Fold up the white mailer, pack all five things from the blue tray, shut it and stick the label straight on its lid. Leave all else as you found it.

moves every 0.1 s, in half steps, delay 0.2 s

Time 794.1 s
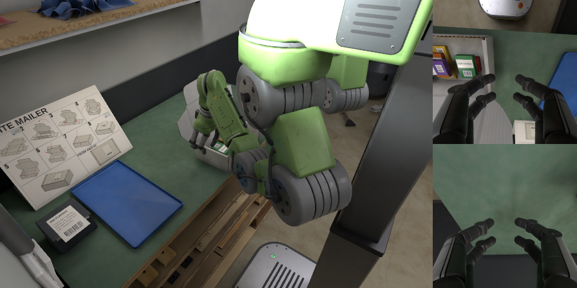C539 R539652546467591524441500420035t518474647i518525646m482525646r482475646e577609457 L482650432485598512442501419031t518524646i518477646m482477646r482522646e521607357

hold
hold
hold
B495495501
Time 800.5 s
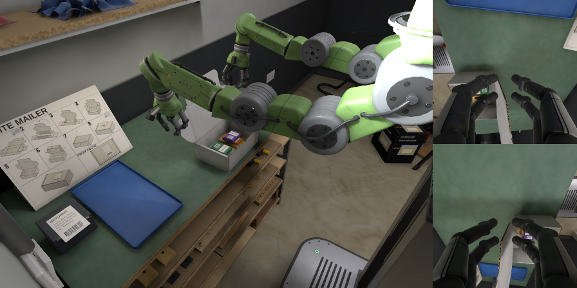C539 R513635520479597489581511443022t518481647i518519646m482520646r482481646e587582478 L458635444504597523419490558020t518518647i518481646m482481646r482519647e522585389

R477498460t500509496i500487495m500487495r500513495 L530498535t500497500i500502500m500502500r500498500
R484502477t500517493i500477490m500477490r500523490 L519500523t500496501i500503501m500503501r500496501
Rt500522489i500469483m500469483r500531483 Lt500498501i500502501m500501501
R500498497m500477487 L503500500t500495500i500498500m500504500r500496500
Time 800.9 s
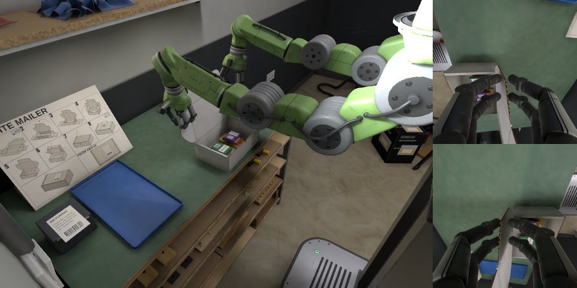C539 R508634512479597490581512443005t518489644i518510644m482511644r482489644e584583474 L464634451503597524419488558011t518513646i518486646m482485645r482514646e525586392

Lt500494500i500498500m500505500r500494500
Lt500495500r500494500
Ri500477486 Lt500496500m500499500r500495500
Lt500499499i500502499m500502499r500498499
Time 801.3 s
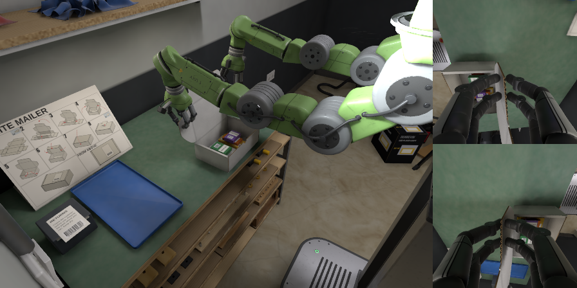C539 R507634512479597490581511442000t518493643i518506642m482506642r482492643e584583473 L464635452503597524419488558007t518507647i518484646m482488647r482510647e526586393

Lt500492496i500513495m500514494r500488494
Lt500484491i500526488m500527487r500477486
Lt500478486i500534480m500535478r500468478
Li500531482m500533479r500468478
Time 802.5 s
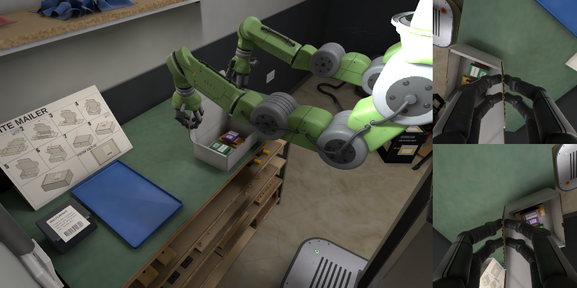C539 R514634506476597496545508411000t518493643i518506642m482507643r482494643e591588467 L472634448496597525401493513000t518502644i518489645m482492645r482504645e534591388

R521508463498568514500t500516491m500477486 L541506493512434504500
R520510462500566517500 L544508493516434508500
R517510461502566520500 L544508496519434509500
R513510464502564523500 L539508500522434507500
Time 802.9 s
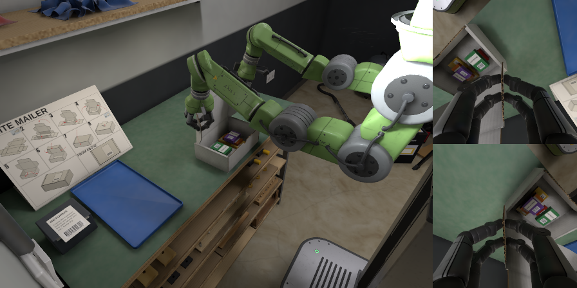C539 R518635499469595507498507400000t518493643i518506642m482507643r482494643e600595458 L479635446483595527406493466000t518502644i518489645m482491645r482504645e545597383

R510512466498564526500 L535510505525436507500
R507514468497562527500 L533512506525438507500m500533479r500470480
R505516469497558527500 L532512507525442507500
R510518473503538525500 L529514499522462511500
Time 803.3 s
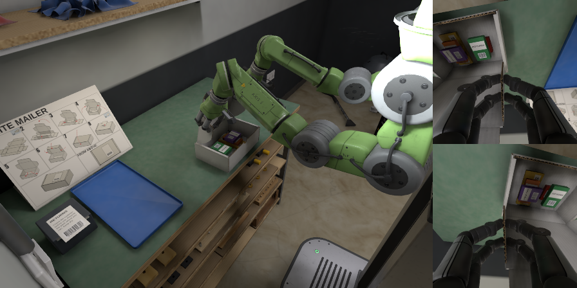C539 R520637493462589524452503412000t518493643i518506642m482507643r482494643e610602448 L486637446465589529432497427000t518502644i518489645m482491645r482504645e559605377

R517520478510516525500 L527518493520486518500
R521522481515502524500 L525520487518498522500
R520524483516498523500 L524522488516500523500
R518526485518498522500 L522524489516502523500
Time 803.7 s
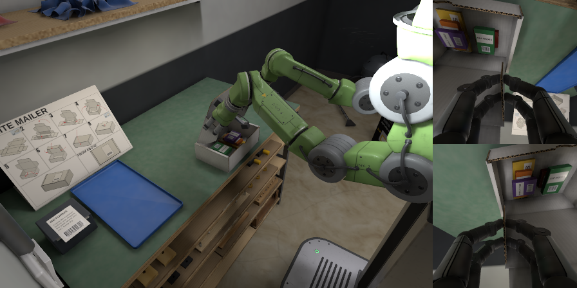C539 R522640488453581537434496425000t518493643i518506642m482507643r482494643e620608441 L491640445451581533450504413000t518502644i518489645m482492645r482504645e569611370

R518528485517498525500 L520524491516502523500
R517528486517498525500 L520526491516502523500
R515530487516498523500 L517528490517502525500
R514530488518500522500 L516528491516502526500
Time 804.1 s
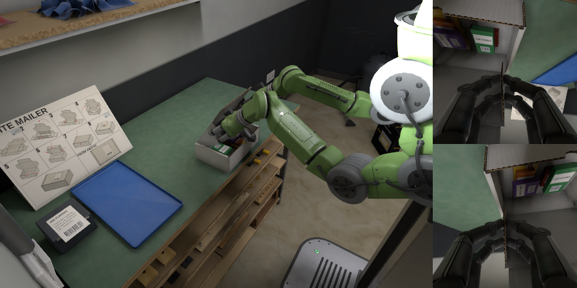C539 R525644486441567545435493424000t518493643i518506642m482507643r482494643e633615436 L494645443439568541450507414000t518502644i518489645m482492645r482504645e578618360

R515532490519500523500 L516530491515502524500
R513532491519498523500t500515492m500476485r500523486 L514530492515502524500
R511530492516498523500 L513530494515502521500
R507520493510498515500 L510520498510502515500
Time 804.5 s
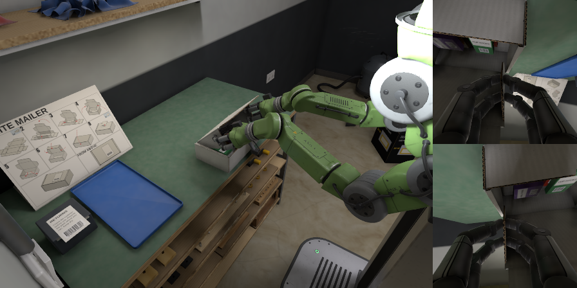C539 R528650484432551552436492424000t518493643i518506642m482507643r482494643e644620432 L497650441429552548448508415000t518502644i518489645m482492645r482504645e586623350

R502510496
hold
hold
Rt500513493i500479488m500479487r500522488 L500500497498500501500t500485492i500524488m500525486r500476486
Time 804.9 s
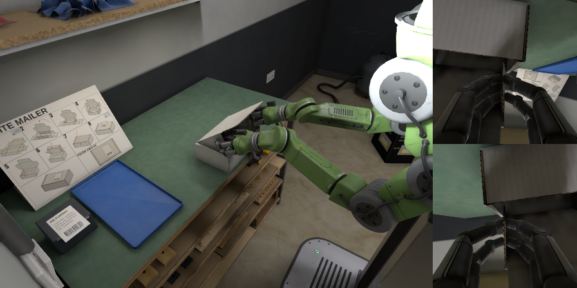C539 R529653483428542554437491423000t518493643i518506642m482506642r482493643e649623431 L498653441425542551447509415000t518502644i518489645m482492645r482504645e589625345

Rt500511495i500483491m500482490r500518490 L499500496498498501500t500495498i500509497m500509496r500491496
Rt500509496i500485493m500485492r500516492 L499500496t500501500i500499500m500500499r500501500
Rt500508496i500487493m500486492r500514493 Li500499500m500500499
Rt500507497i500488494m500488493r500512494 Lt500501499i500498499m500499499r500502499
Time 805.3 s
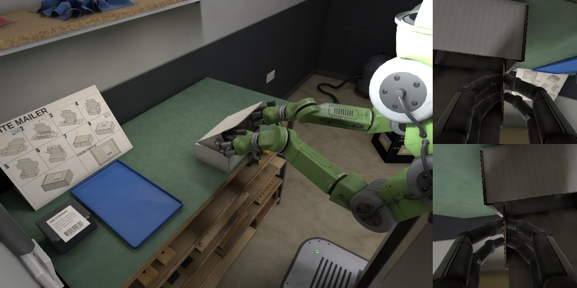C539 R529653483427542554437491423000t518493643i518506643m482506643r482493643e649623431 L498653440425542550448509415000t518503645i518489646m482490646r482505645e589626345

Rt500506497i500489495m500488494r500512495 L504498495t500501500i500498500m500499500r500502500
Ri500490495m500489494r500511495 L522488482t500507500i500494500m500495500r500507500
L544476469t500511500i500494501m500493500r500509501
Rt500506498i500491496m500490495r500510495 L556468461t500512500m500495500r500508501
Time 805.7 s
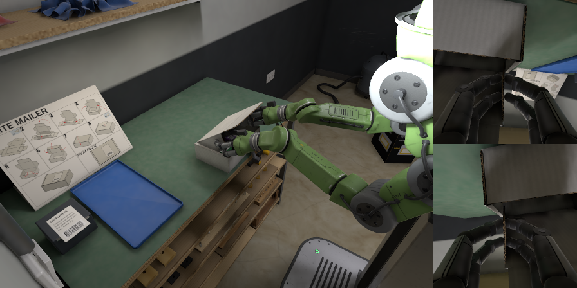C539 R529653483427542554437491423000t518492643i518506643m482507643r482493643e649623431 L498653439425542550448508415004t518506645i518486645m482488646r482507645e589625345

L548468457500498500500t500506501i500502501m500501501r500502501
L508480445500480500500t500499501i500505501
Rm500490495r500510496 L465492437499464498500t500496501
Re500498500 L443494450488468489500i500503500e488516535
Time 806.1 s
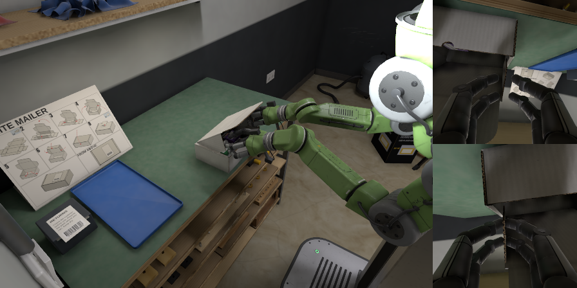C539 R529653483427542554437491423000t518492644i518506643m482507643r482493643e649623431 L508646431424543549449508414020t518518646i518482646m482484646r482515646e594622335

Rt500505497i500492496r500509496 L441492468473484475500i500501500
L443486489462504463500
L447484501456516455500
L449482507455520451500
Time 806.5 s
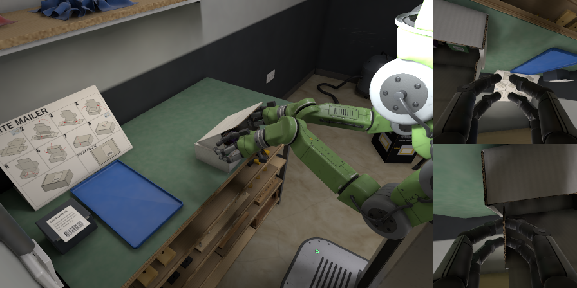C539 R529653483427542554437492423000t518492643i518507643m482507643r482493643e649623431 L497646421423556530465502406012t518514647i518486647m482486647r482514646e593624340

L445486509457522450500t500502500i500497500m500497500r500503501
L431508524478520455500t500508500i500491500m500492500r500509501
L416534540498516460500t500513500i500486500m500486500r500514500
L407552549511514463500t500511500
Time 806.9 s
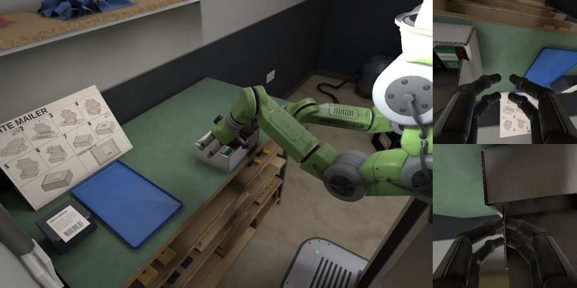C539 R529653483427542554437492423000t518492643i518506643m482507643r482493643e649623431 L486644423450585518450489414014t518515647i518485647m482485647r482515647e575617361

L406554554515514465500
L410554556514512468500
L419550559514510471500
L451540569513508476500
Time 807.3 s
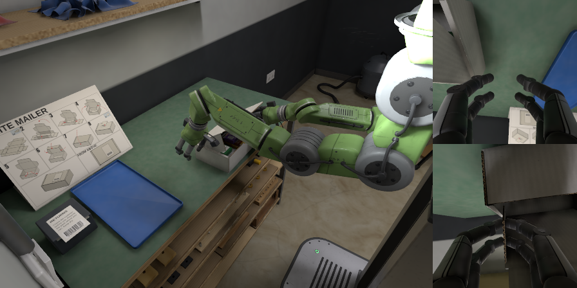C539 R529653483428542554437492423000t518492643i518506643m482507643r482493643e649623431 L468655434476593528440509420039t518528647i518472647m482472647r482527646e551609374

L484530585512506482500
L517522601508502487500
Rt500504498i500494497m500493496r500507497 L538514610507500493500
R502500503t500501500i500498499m500497499r500502499 L550512612507500495500
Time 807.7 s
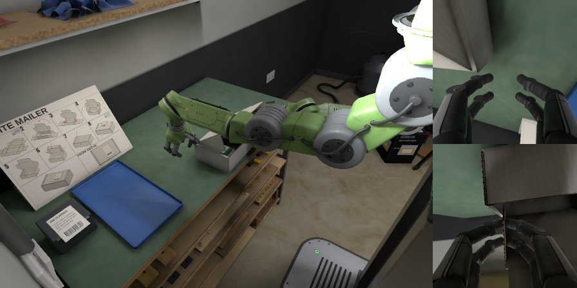C539 R529653483428542554437492423000t518492643i518506643m482507643r482493643e649623431 L460662450495593536439525425040t518528647i518472647m482472647r482528646e530597385

R505500507500498500500t500499500i500501500m500501500r500499500 L553512607505502497500
Rt500499500 L556512590503500498500
Ri500502500m500500499r500498500 L561514569502500499500
Rt500500499 L566514556
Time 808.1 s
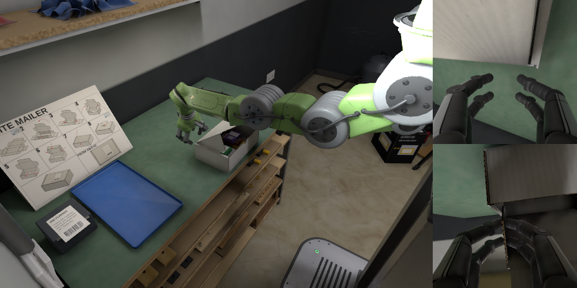C539 R529653484427542554438492422001t518490644i518507643m482510644r482492643e650623431 L469664472499592539439530427040t518528647i518472647m482472647r482528646e528591398

R505496497 L562510547
R523486484 L543506526
R544474469m500498500 L519502509
R556466461
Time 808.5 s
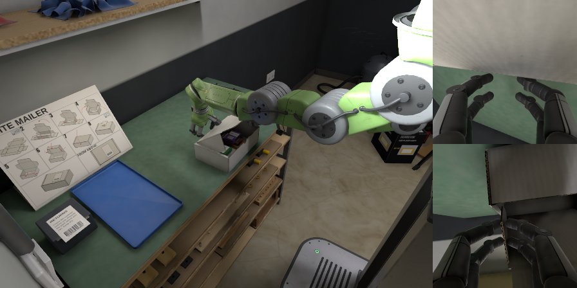C539 R530653484427543554438492422004t518489643i518509643m482510643r482491643e650623431 L481667483500592539439530427040t518528647i518472647m482472647r482528646e533591404

R556468468501504502500t500496503i500505503m500507503r500495503
R553480509500520500500t500495503i500504502m500504502r500496502
R547490553500536497500t500500501i500497500m500497500r500504500
R530492570494532485500t500498501i500503501m500502501r500498501
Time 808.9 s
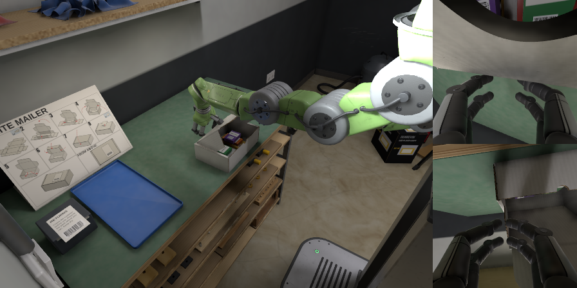C539 R541647477428542555436492423008t518487645i518511645m482512645r482489645e661620430 L482667484500592539439531427040t518528647i518472647m482472647r482528646e534592405

R512490565487516468500t500503499i500495499m500496499r500505499
R493484556478498452500t500499502i500504502m500503502r500496502
R482482547472484444500t500502499i500497499m500497499r500503499
R477480543468478441500t500506498i500491497m500490497r500509497
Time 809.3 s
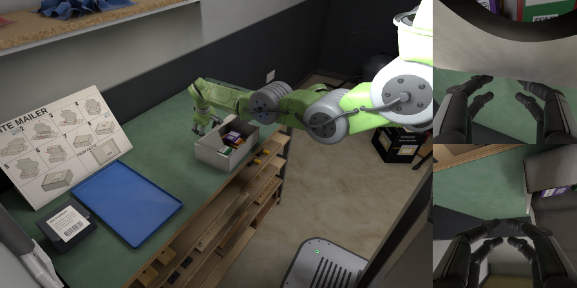C539 R546646491446556563424499435007t518487645i518510645m482511645r482490645e656618429 L482667484500592539439531427040t518528647i518472647m482472647r482528646e534592405

R477480541471478445500t500500501i500503501m500502501r500497501
R486484525481486462500
hold
hold
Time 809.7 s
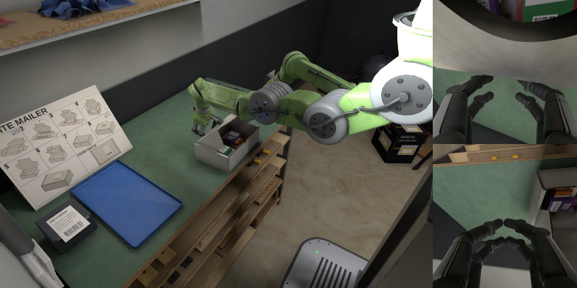C539 R542643500466584543436513424004t518489646i518508645m482509645r482491645e633611437 L482667484500592539439530427040t518528647i518472647m482472647r482528646e534592405

R505498497
hold
hold
L502498496
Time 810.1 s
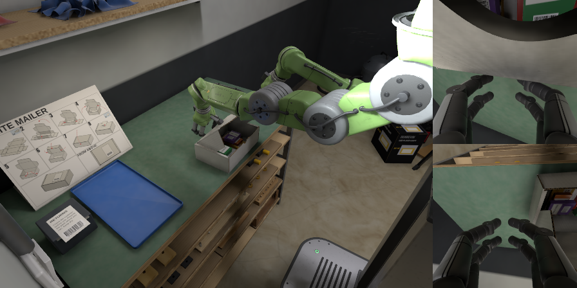C539 R542643500468586541437513423011t518487647i518514646m482514647r482486647e628609440 L482667484500592539439531427040t518528647i518472647m482472647r482528646e534592405

hold
hold
hold
R505474489492522516500t500504500i500497500m500497500r500503500
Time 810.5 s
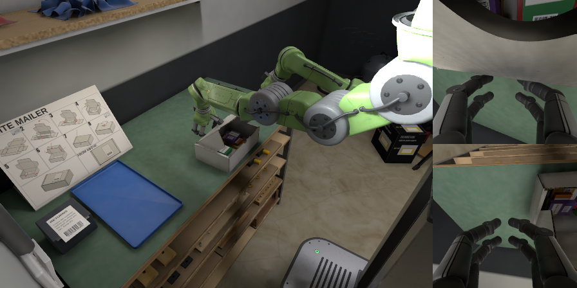C539 R542643500468586541437513423011t518487647i518514646m482514647r482486647e628609440 L482667484500592539439530427040t518528647i518472647m482472647r482528646e535592405

R507452483482544530500t500506500i500495500m500495500r500505500
R508440480478554538500t500506500m500495500r500505500 L503496498
R508442480478554538500t500506500i500495500m500495500r500505500
R508442480478552538500i500495500m500495500r500505500
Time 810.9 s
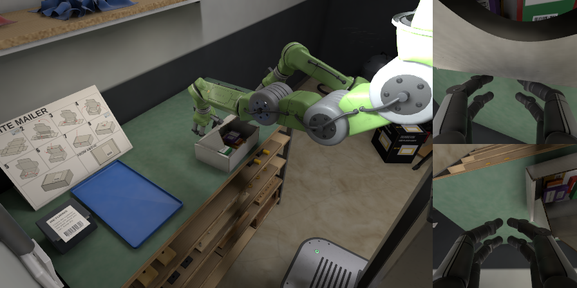C539 R543637498465584541422498437004t518491647i518511647m482511647r482489647e630608439 L482667484500592539439531427040t518528647i518472647m482472647r482528646e535592405

R508442480478552535500i500495500m500495500r500505500
R508444480478554535500t500505497i500493497m500494497r500506497
R503446480475552537500t500505498i500494498m500495498r500505498
R490458485463546538500
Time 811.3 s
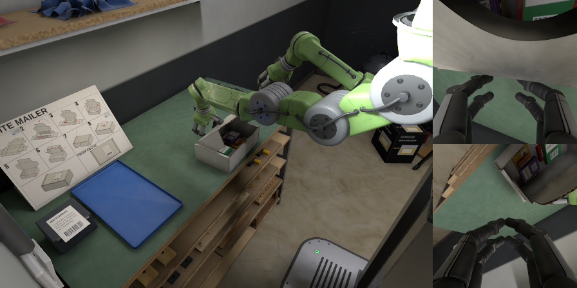C539 R544625494459581542409468472000t518494648i518507647m482507647r482493647e634605437 L482667484500592539439531427040t518528647i518472647m482472647r482528646e535592405

R476472490452538539500t500505498i500494497m500494498r500506498
R469478495446534541500i500494497
R467480494444532542500t500504498m500495498r500505498
R468480493446532541500
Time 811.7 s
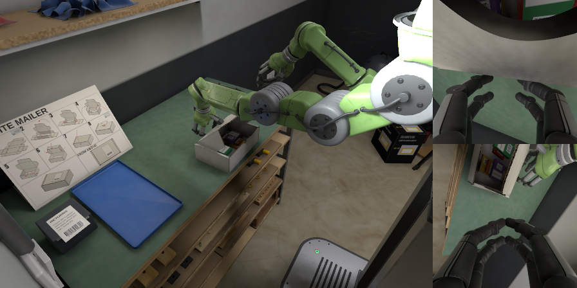C539 R540617491449579534419442513000t518495647i518507647m482506647r482494647e633603437 L482667484500592539439531427040t518528647i518472647m482472647r482528646e535592405

R469484487449530539500
R466488475455526534500
R458494458464520528500
R450502433480512517500i500495498
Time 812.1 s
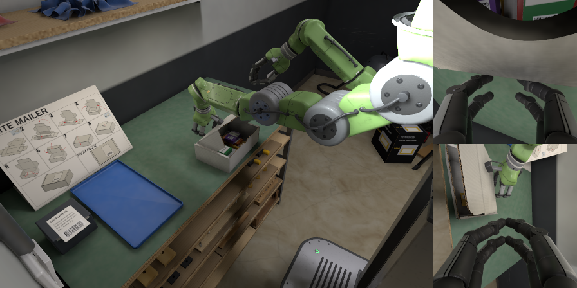C539 R533614489434572518444436553000t518495647i518507647m482506647r482494647e632603439 L482667484500592539439531427040t518528647i518472647m482472647r482528646e535592405

R445508412493504507500t500503498
R442512401
R448516405
R483528427502500503500
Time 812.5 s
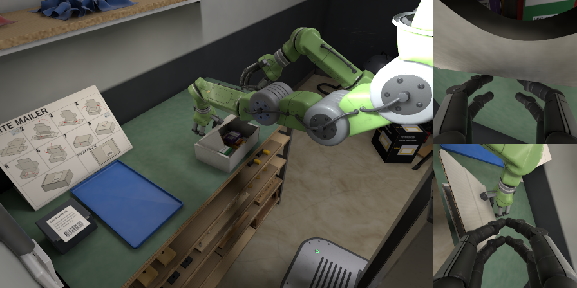C539 R522615475428568514455438565000t518495647i518507647m482506647r482494647e632604438 L482667484500592539439531427040t518528647i518472647m482472647r482528646e535592405

R523542452505502507500
R546550465506504508500
R550552467506504508500m500496497
R542556470509502499500r500504497
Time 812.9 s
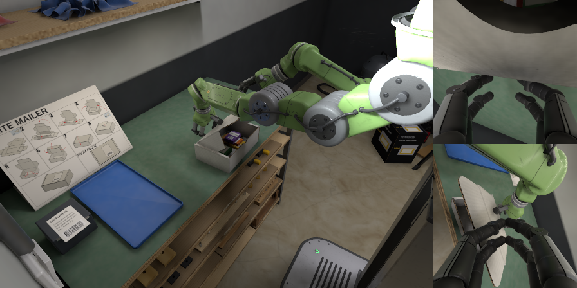C539 R520621462426565517458436564000t518495647i518507647m482506647r482494647e635607435 L482667484500592539439531427040t518528647i518472647m482472647r482528646e535592405

R536562475512498489500t500503498i500496498
R528564478513496481500r500503498
R525566480514496475500
R526568484516498471500
